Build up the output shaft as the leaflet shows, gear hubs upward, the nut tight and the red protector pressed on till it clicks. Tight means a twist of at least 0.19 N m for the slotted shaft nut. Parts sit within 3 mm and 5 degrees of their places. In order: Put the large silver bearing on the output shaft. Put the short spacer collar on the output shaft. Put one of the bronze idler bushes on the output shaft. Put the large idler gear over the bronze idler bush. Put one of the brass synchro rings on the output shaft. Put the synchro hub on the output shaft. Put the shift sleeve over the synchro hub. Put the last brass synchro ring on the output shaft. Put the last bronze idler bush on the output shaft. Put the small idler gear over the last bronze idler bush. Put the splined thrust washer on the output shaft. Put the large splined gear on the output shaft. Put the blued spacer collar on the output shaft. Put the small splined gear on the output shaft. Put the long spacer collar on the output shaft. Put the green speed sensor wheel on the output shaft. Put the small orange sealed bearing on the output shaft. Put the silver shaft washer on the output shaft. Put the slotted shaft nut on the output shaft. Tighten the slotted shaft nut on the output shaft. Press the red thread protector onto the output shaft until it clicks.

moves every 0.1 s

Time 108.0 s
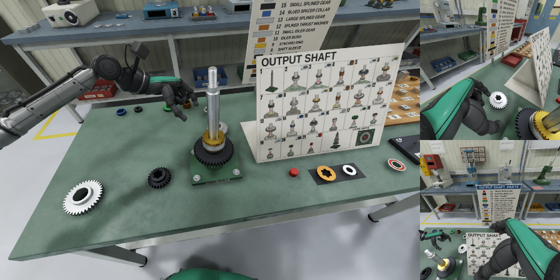C548 R575494318439579507511500599096t515488623i521606624m504606625r487607622l472604602e622519237 L482576349556579475461498408039t515491624i515417625m506456574r490460566l479461559e391554273

L481513549501491500500t500492500i500509500m500500498r500500498l500500498e513502513
L482513550501491500500t500501500i500501500m500500501r500500501l500500501
L482515550501490500500t500495500i500505500m499500500r499500500l501500500
L483514550501490500500t500499500i500497500m500500501r500500501l500500501
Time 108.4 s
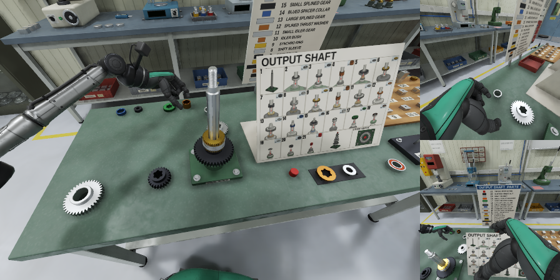C548 R575494318439579507511500599096t515488623i521606624m504606625r487607622l472604602e622519237 L475582369559579482473499404032t515486624i515423625m506456574r490460566l479461559e398556279

L482514549501490500500i500500501
L483514547501490500500i500499500
L484516545501491500500
L487521539501492500500t500495499i500505499m500500499
